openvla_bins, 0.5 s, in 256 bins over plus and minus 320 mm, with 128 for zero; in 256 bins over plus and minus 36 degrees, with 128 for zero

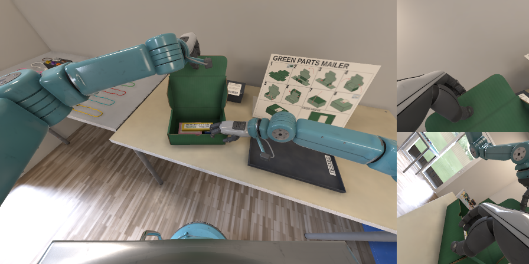R 86 22 535, -28 35 90, -90 -42 -12, 37, tips 15 21 124, 21 73 125, 4 73 124. L -6 -258 479, 26 7 96, 0 100 -7, 21, tips 15 -28 124, 21 -63 125, 4 -64 125. Base. Head 0 52. Camera 1319, 0 -62 -79

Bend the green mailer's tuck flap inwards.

128 128 128 128 128 128 98 128 128 128 128 128 128 128 128 129 128 132 128 171 128 128 11 128 126 128 128 131 128 128 131 128 128 128 128 128 128
